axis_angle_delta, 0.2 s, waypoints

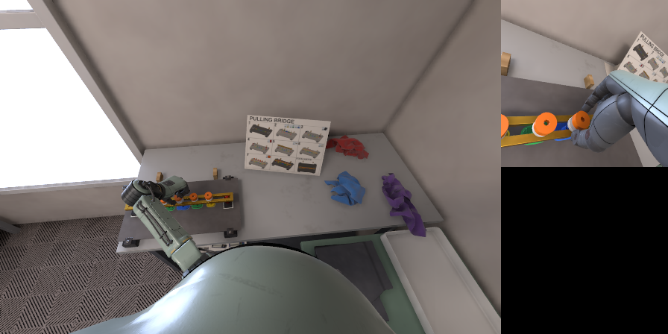R 492 409 136, -1 0 -100, 95 -32 0, 23, tips 20 27 149, 20 86 150, 8 52 89, -14 48 80. Base. Head 10 53. Camera 103 13 948, 60 10 -80, 17 -98 0

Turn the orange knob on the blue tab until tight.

position: 0.1 0.1 0.0; rotation: 0.02 -0.03 1.00 17.9; index: 0.0 0.0 -0.1; middle: 0.0 0.0 0.0; ring: 0.0 0.0 0.0
base: 0.0 0.0 0.0
head: -0.1 0.0
